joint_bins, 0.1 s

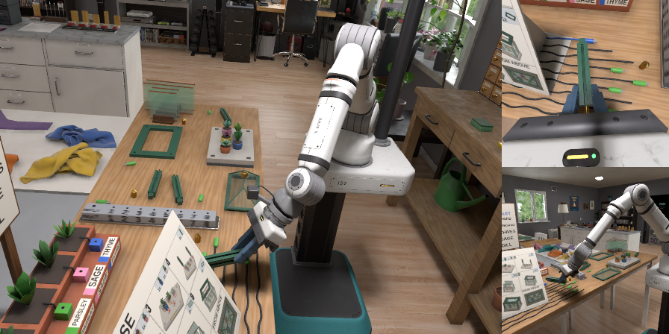R joints 27 41 98 -65 31 105, 591 -391 90, 14 -60 -79, -98 -22 0, 21. Torso joints 534. Base. Camera 1294 -432 733, -86 6 -50, 3 100 8

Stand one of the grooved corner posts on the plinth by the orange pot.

133 123 129 157 120 84 24 128 128 128 128
